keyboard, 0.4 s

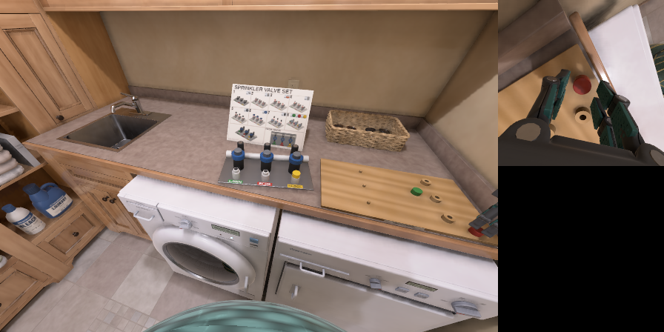R 734 496 312, 0 100 0, -89 0 -46, 45. Base. Camera 558, 0 65 76, 100 0 0

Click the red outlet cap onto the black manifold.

> a1 f14 s1
